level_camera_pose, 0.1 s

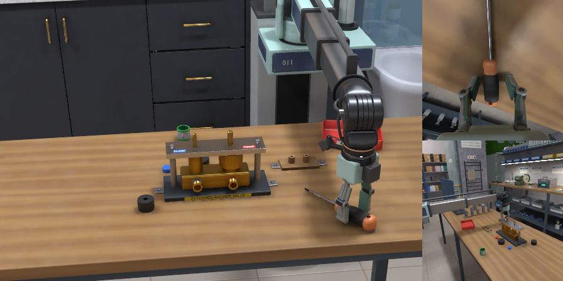R 282 776 1166, 0 100 0, 80 0 60, 54. Base. Camera 798, -1 46 89, 100 2 0
R571694541500600500580500560054 B500500500

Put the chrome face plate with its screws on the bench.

R570683542500600500586500552054
